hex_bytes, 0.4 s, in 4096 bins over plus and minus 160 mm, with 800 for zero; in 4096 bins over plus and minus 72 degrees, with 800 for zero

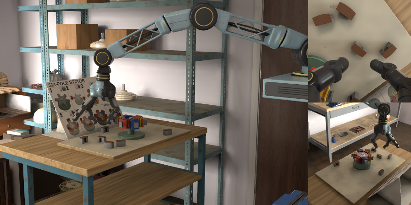R -233 413 1914, -5 100 0, -99 -5 -9, 37, tips 0 -31 176, 30 117 164, 0 29 178, -30 120 161. Camera 1385, 0 17 98, 100 0 0

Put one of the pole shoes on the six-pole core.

7DE81F94D7F27D1BA6A918007E880180082C7DC80082080080080F7F0
